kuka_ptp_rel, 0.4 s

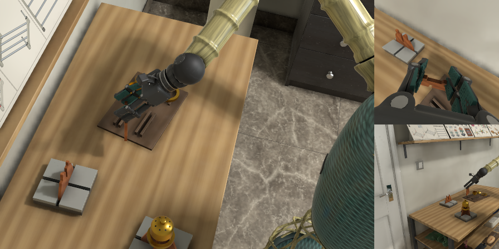R joints 123 24 58 114 60 43 82, 775 83 175, 64 33 -69, 46 -89 0, 51. Torso joints 478. Base. Camera 299 1097 1473, 17 -62 -77, -91 -40 11

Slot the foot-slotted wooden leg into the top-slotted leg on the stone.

PTP_REL {A1 0.84, A2 -3.30, A3 -1.45, A4 -6.66, A5 13.41, A6 -14.44, A7 -22.65}
GRIP(38.0)
